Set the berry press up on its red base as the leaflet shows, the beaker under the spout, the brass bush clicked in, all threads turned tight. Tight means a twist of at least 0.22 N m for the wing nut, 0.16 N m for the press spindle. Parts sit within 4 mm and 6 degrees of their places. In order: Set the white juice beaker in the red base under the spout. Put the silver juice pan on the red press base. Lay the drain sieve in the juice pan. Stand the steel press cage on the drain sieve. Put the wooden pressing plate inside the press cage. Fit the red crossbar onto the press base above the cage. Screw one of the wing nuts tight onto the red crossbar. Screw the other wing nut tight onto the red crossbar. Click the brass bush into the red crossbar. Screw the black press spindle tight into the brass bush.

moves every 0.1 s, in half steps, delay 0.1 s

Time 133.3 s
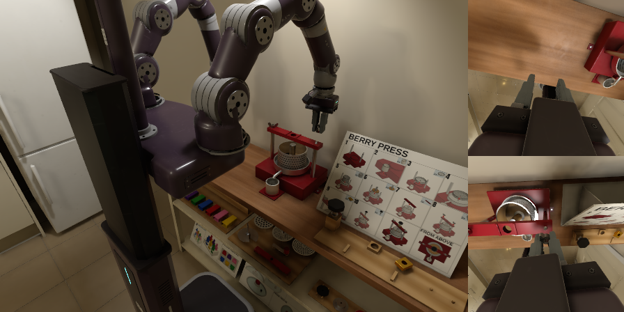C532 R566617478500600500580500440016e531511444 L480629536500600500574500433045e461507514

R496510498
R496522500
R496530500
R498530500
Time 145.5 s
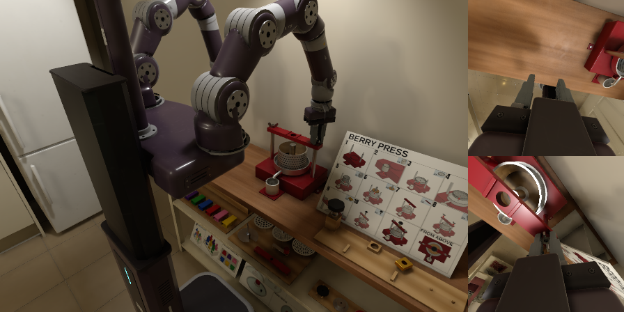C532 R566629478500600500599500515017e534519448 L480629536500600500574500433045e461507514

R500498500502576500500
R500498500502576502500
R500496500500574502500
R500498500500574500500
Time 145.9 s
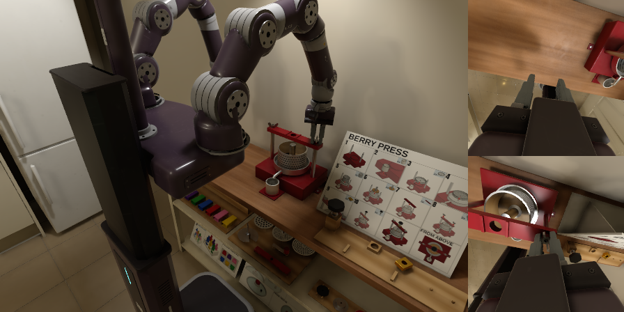C532 R566629478500600500592500460017e534519447 L480629536500600500574500433045e461507514

R498498498500576500500
R498498498502576500500
R498498496502576500500
R496498498500570502500
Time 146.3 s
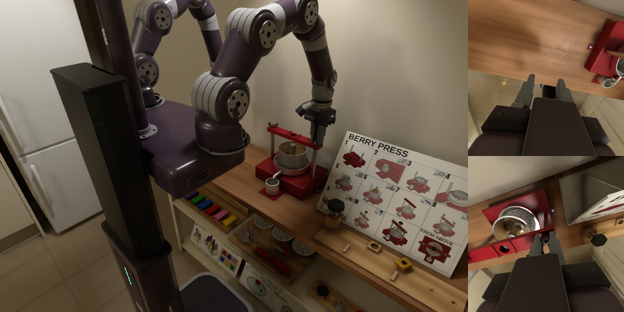C532 R566629479500600500557500418016e534519448 L480629536500600500574500433045e461507514

R496498498500546502500
hold
hold
R498498498500500500500
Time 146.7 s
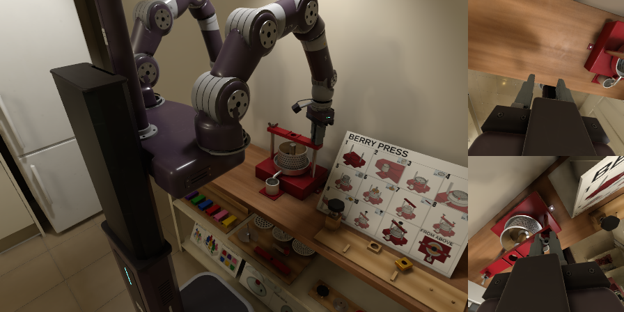C532 R566629479500600500534500406016e534519448 L480629536500600500574500433045e461507513

hold
hold
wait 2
R498498498500500500520
hold
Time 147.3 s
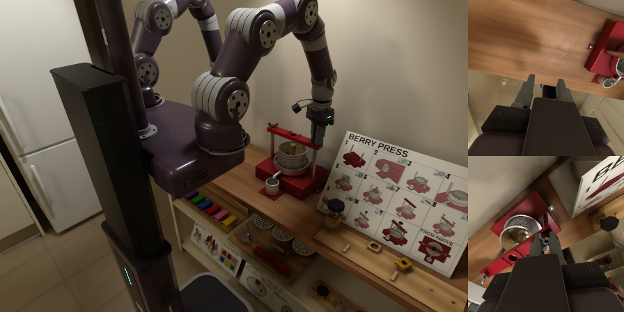C532 R566629479500600499535499406016e534519448 L480629536500600500574500433045e461507513

hold
hold
hold
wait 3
R498482498
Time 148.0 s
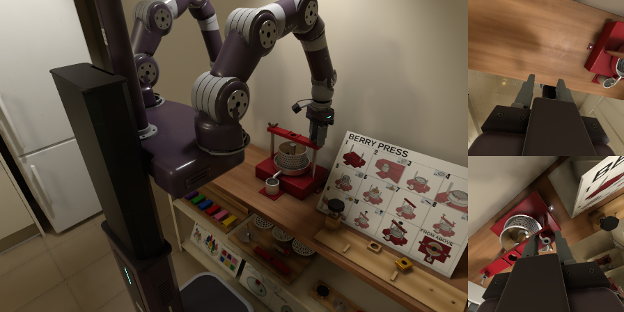C532 R566629478500600499535499406036e534519448 L480629536500600500574500433045e461507513

R498466498
R500456496
R504452490
R516460468
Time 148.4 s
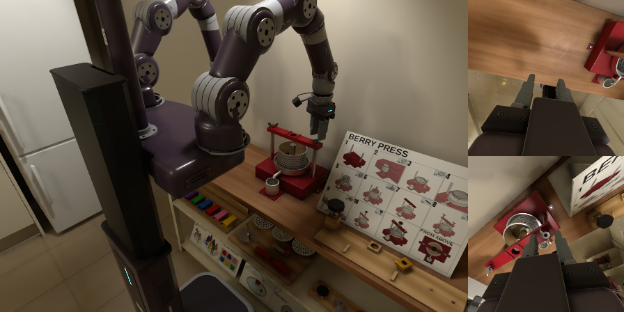C532 R567622478501600500535499406036e532515446 L480629536500600500574500433045e461507513

R527474444500502500503
R537496419
R543516403500500500500
R544532395
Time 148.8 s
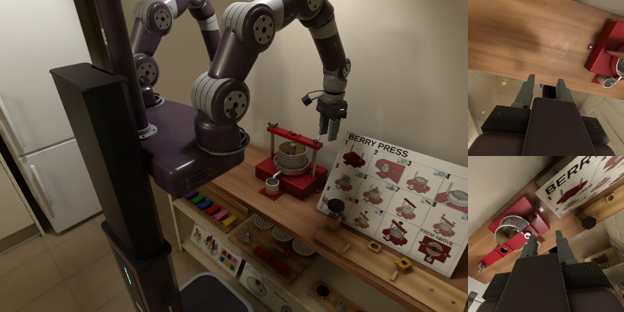C532 R573619465500600500535500406039e534510439 L480629536500600500574500433045e461507514

R546542395
R545546397
R543548399498500498504
R543552399
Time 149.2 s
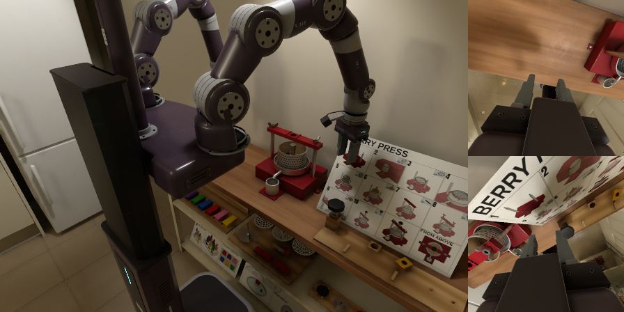C532 R583628443500600501535501406039e543514428 L480629536500600500574500433045e461507514

R543552399
R543552399
R543554399
R543554401
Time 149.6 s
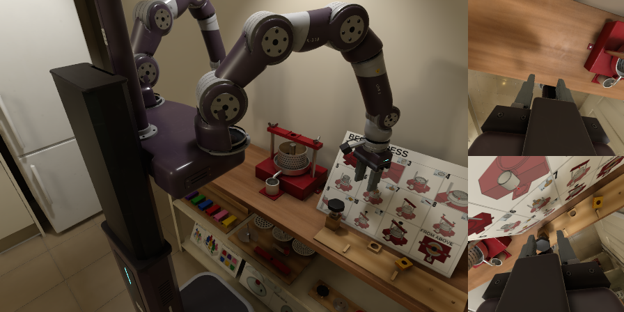C532 R592639423500600501535501406043e552523416 L480629536500600500574500433045e461507514

R543554401
R541556401500498500500
R541558403
R541560407498500498500
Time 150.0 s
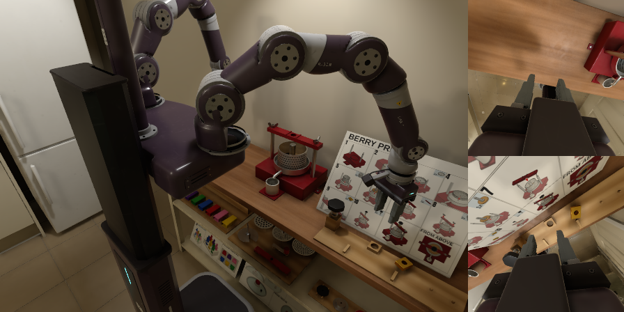C532 R601651402499600501536502407043e559536403 L480629536500600500574500433045e461507514

R537562413
R529564432
R519560452
R510548474
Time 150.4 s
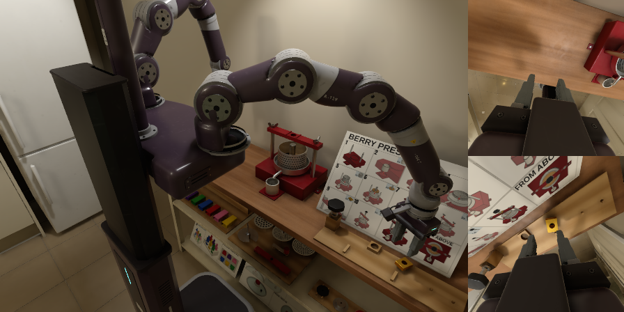C532 R609664385499600501535502406043e563554392 L481628535500600500574500433045e461507514

R502534490
R500518498
hold
hold
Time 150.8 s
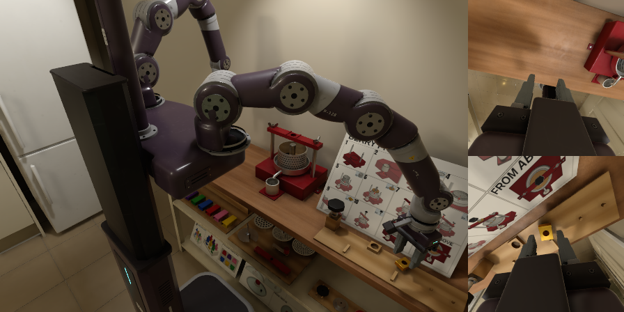C532 R610671383499600501535501406043e563563390 L480629536500600500574500433045e460507514

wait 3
R496498502
hold
hold
R498496500
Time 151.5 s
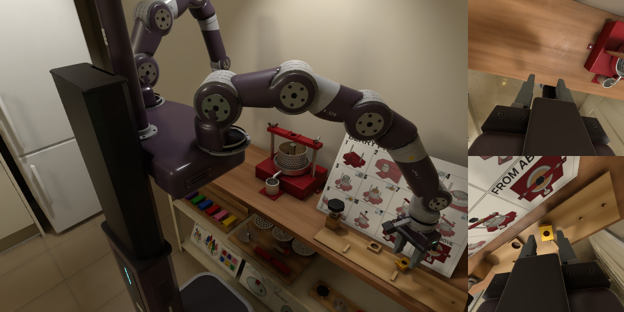C532 R610671383500600500535500406043e563563390 L480629536500600500574500433045e461507514

hold
R498498500
R498510500
R500520498
R500526498
R498522500
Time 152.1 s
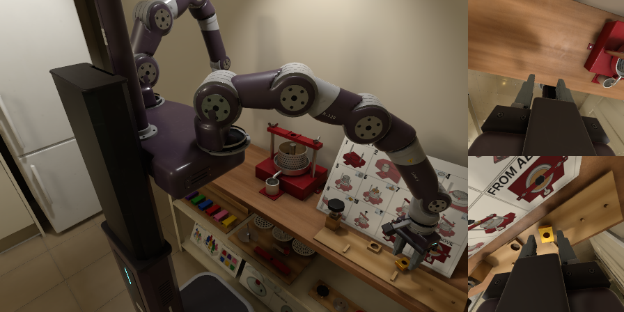C532 R610673383499600500535501406043e563566390 L480629536500600500574500433045e461507514

R496514500
hold
hold
R498496500500500498475
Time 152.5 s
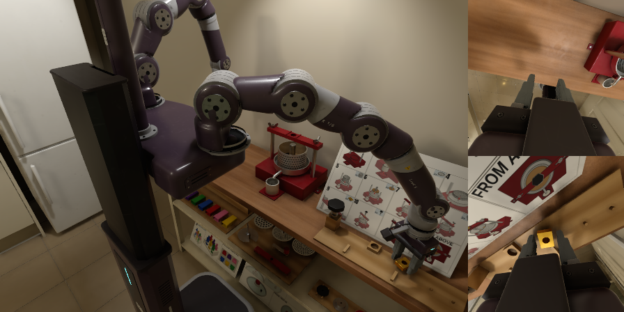C532 R610677383499600500535501406043e562570390 L481629535500600500574500433045e461507514

hold
hold
hold
hold
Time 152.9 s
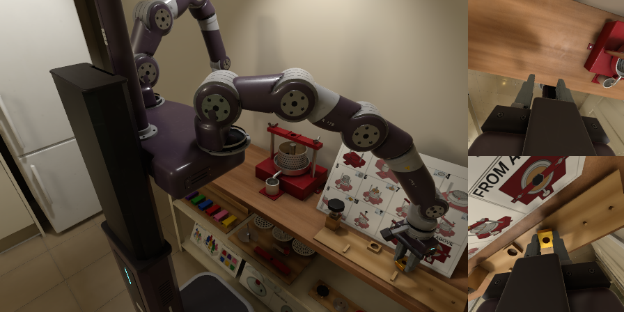C532 R610677383500600500535500406027e562570390 L480629535500600500574500433045e461507514

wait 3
R498480500
R496462502500498500500
R490440514500488500500
R478426532500474502500
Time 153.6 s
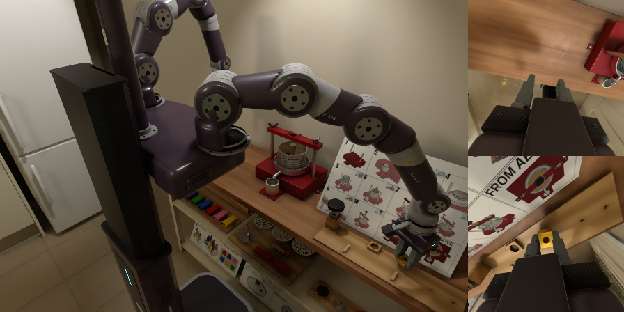C532 R610672384501600500537500407028e563566390 L481629535500600500574500433045e461507514

R467422554500458502500
R455426575500446502500
R447432585500438502500
R445436589500432502500
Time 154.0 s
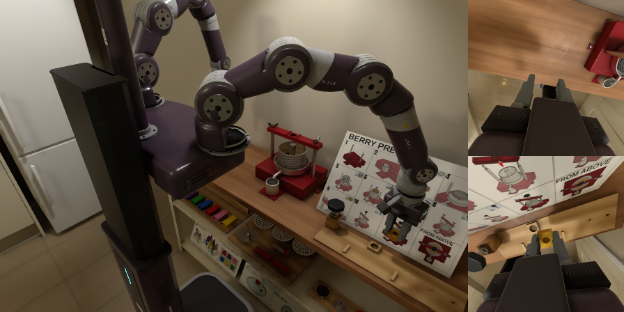C532 R603657396501600500565500424028e562546397 L480629536500600500574500433045e461507514

R445440589500426502500
R443440591500422502500
R443442593500422502500
R443442593500422502500
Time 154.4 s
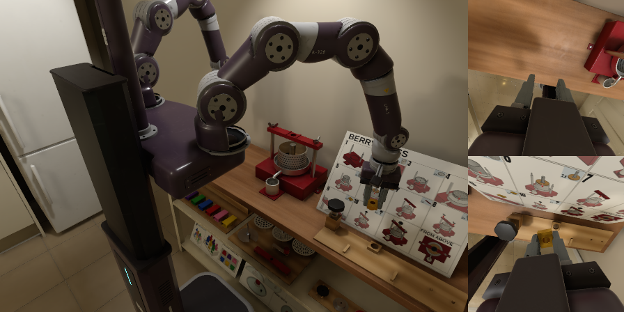C532 R592645415500600499595500468028e556530409 L481629536500600500574500433045e461507514

R445444593500422502500
R445446593500422502500
R443446595500424500500
R443448595500430500500
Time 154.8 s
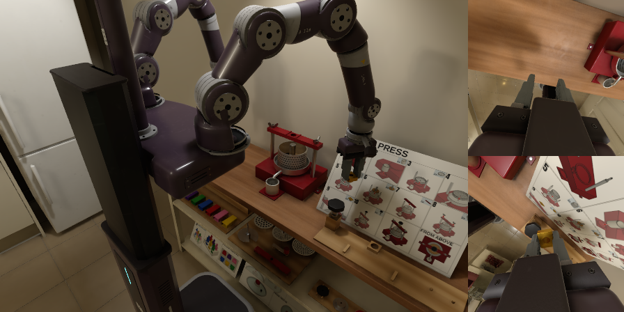C532 R581633434500600499597500525028e547519422 L480629536500600500574500433045e461507514

R445450595500436502500
R445450595500442502500
R443450595502456502500
R443452597502472500500
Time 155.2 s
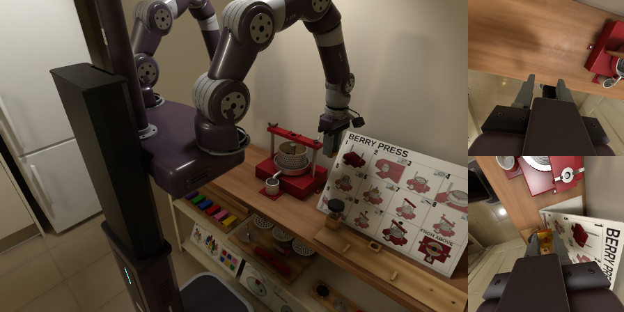C532 R569623454501600498577500564028e536510432 L480629536500600500574500433045e461507514

R443456597502486502500
R443460601
R441466603
R441474601
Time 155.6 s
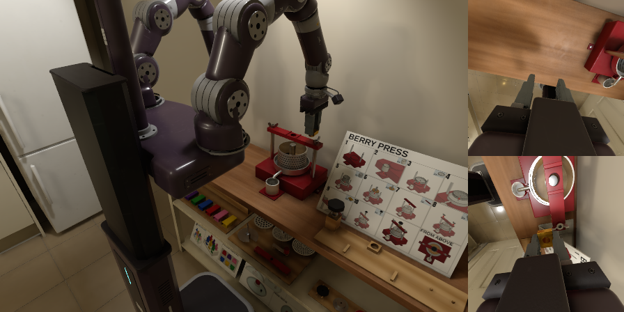C532 R558614475501600499571500571028e526506441 L480629536500600500574500433045e461507513

R445488597
R453504587
R465524561
R480536534
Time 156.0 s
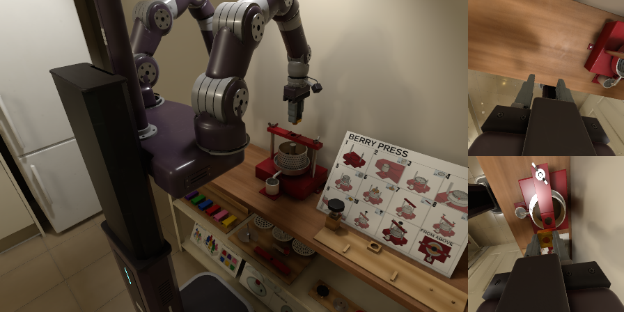C532 R548614494501600498571501571028e520509451 L480629536500600500574500433045e461507513

R490540514
R496534504
R498518498
R500504498
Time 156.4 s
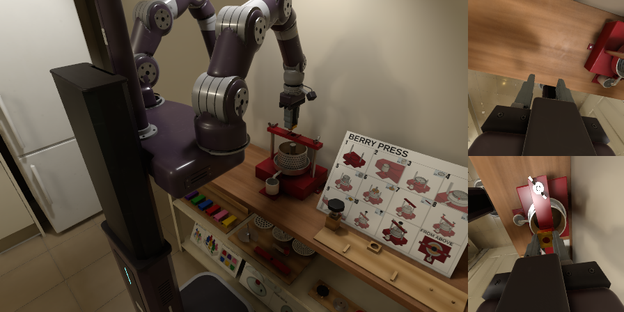C532 R546622497501600499571500571028e520515456 L480629536500600500574500433045e461507513

hold
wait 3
R500498496
hold
hold
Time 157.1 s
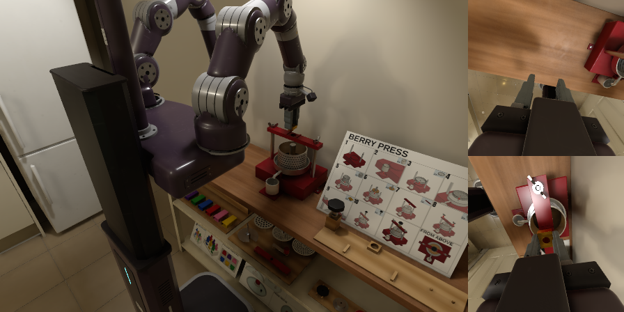C532 R546622497501600499571500571028e520515457 L480629536500600500574500433045e461507514

hold
R506502494
R512506490
R512510490
R510512492502500500500
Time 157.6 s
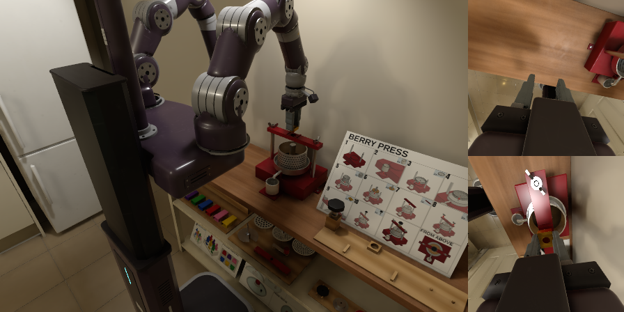C532 R548623496500600499571500571028e521516456 L480629536500600500574500433045e461507513

R506514494
R500516496
R498514496
R498512498
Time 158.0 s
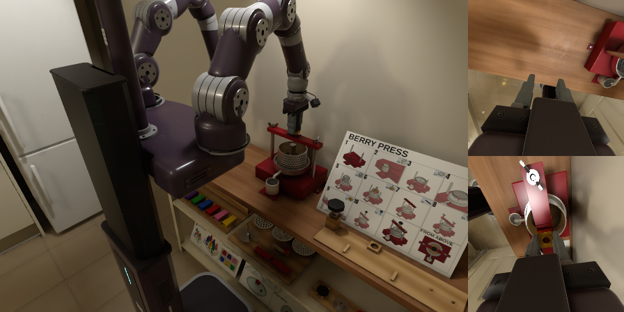C532 R549627496500600500571500571028e523518457 L480629536500600500574500433045e461507513

hold
hold
hold
R500504496
R500508496
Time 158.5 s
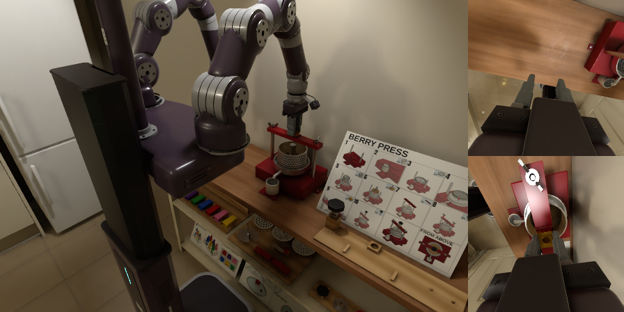C532 R549628496500600500571500571028e523519457 L480629536500600500574500433045e461507514

R500510496
R500514496
R500518496
R500520496
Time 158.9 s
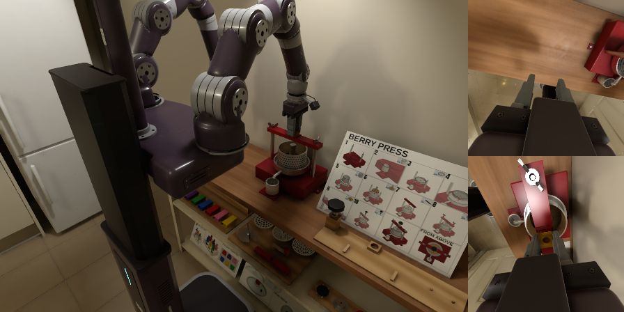C532 R549629496501600500571499571028e523520457 L480628536500600500574500433045e461507514

hold
R500518496
hold
hold
R500510496
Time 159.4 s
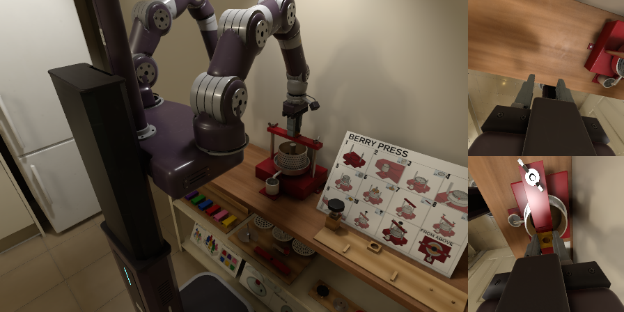C532 R549629496500600500571500571028e523520458 L480629536500600500574500433045e461507514

R500504496
R500498496
R500494496
R500492496
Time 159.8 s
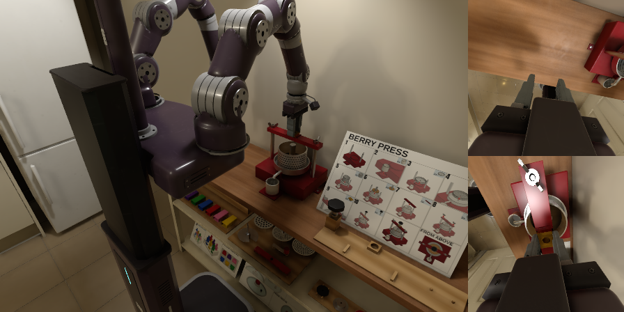C532 R549629496500600500571500571028e523520457 L480629536500600500574500433045e461507514

hold
hold
R500494496500500500514
R500496496
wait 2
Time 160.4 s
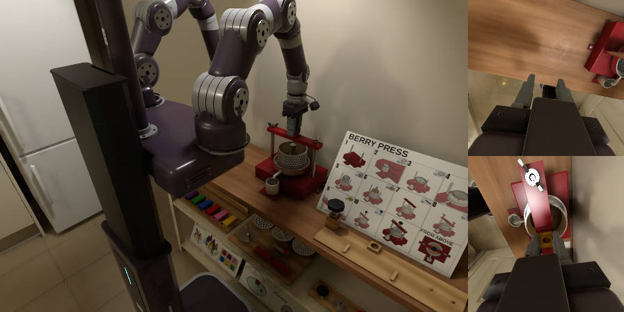C532 R549629496500600500571500571028e523520457 L480629536500600500574500433045e460507513

hold
hold
hold
hold
hold
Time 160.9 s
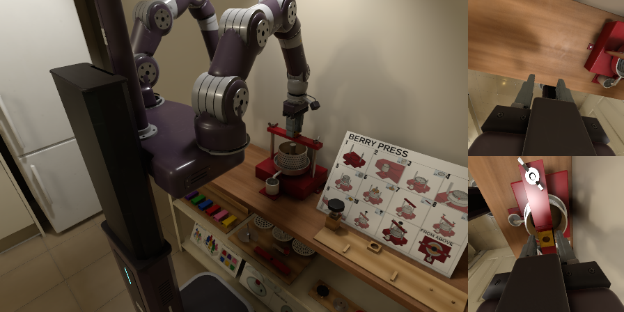C532 R549628495500600500571500571042e523520457 L480629536500600500574500433045e461507513

R498482498
R500466498
R500456496500502500500
R502456488500508500500
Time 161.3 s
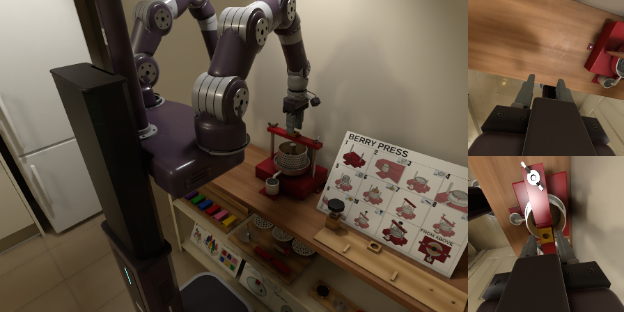C532 R549624495500600500571500571042e522517456 L480629536500600500574500433045e461507513

R508460468500518500500
R515470444500532500515
R525486416500552500500
R532502396498568502509
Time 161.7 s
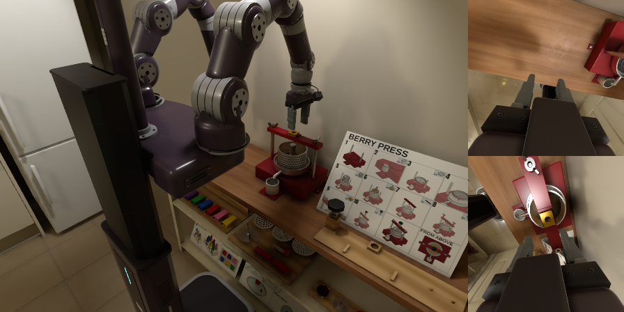C532 R551617487501600501582499557057e522510450 L480629536500600500574500433045e461507514

R536518385500580502500
R536530383500586500507
R536538383498588500500
R536544385498588500500
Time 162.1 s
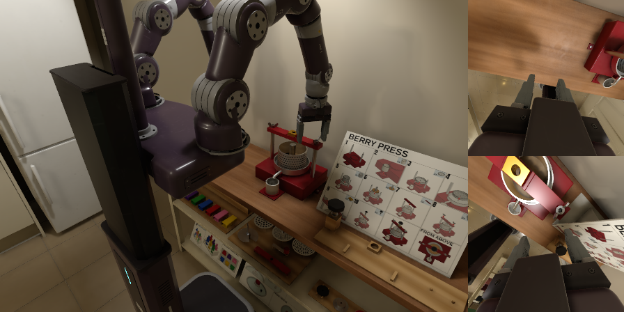C532 R559622464500600501600500501073e528507439 L480629536500600500574500433045e461507514

R536552389498578500500
R534558391498566500500
R534562395500544500500
R533566404500524498500
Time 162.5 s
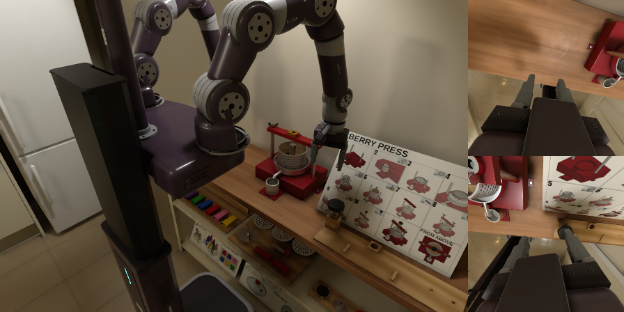C532 R567633441499600501587501450073e538512429 L480629536500600500574500433045e461507514

R525566420498510498500
R517562440
R509552464
R504538486
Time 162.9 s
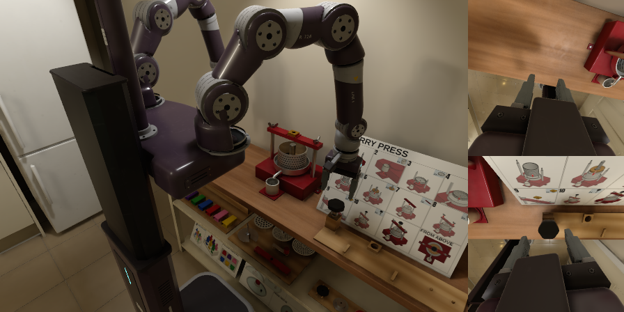C532 R572647426499600501583502444073e548523419 L480628535500600500574500433045e461507514

R500518496
R498504498
hold
hold
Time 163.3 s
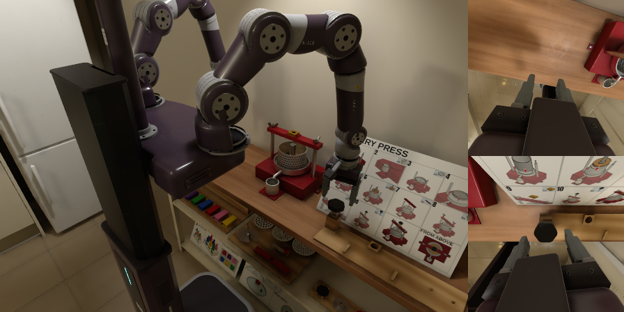C532 R572650425499600501583501444073e550528419 L480629536500600500574500433045e461507514

R496514498
R494528498500502498500
R496534498
R496530500
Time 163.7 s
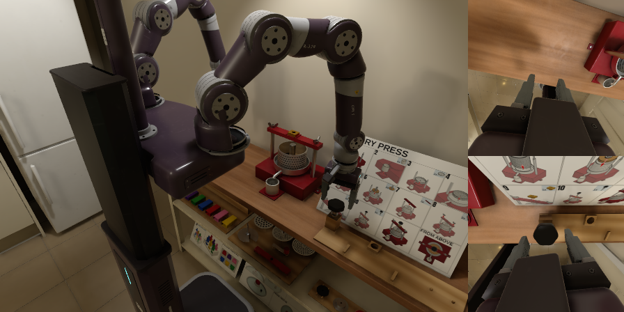C532 R572655425500600500583500443073e551530419 L480629536500600500574500433045e461507514

R498516500
hold
R496498498
R496498498500500500470
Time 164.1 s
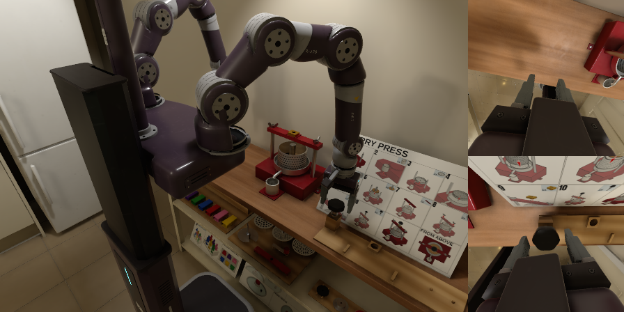C532 R572658425500600500583500443073e552534419 L480629536500600500574500433045e461507514

hold
hold
hold
hold
